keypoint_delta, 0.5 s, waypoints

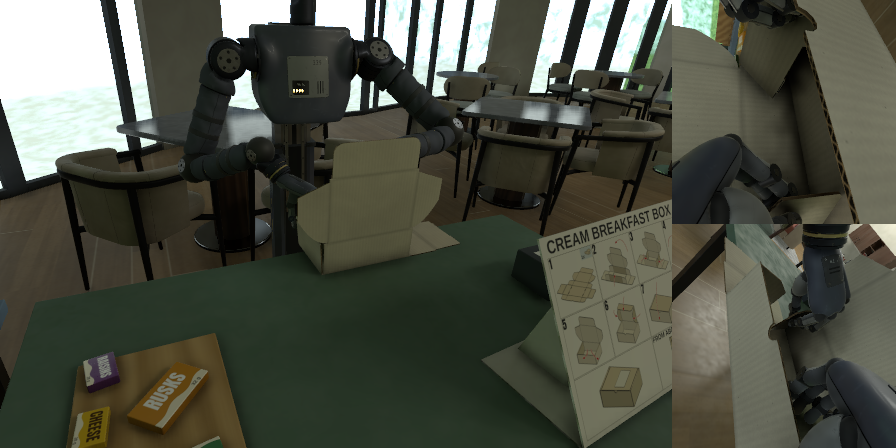R -57 472 965, 11 95 -29, 97 -17 -18, 57, tips 15 12 124, 21 83 125, 4 84 125, -13 82 121, -28 85 109. L 163 476 940, 45 80 -41, 66 2 75, 0, tips 15 -39 123, 24 -50 125, 6 -51 125, -10 -43 56, -22 -42 51. Base. Camera 1311, 1 44 90, 100 -3 0

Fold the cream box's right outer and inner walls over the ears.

R488499479515498486508504531t500500500i500500500m500495500r500501501l500500500 L502506498501500502501500502t508467483i493523487m499515491r500500500l500500500 B500500500
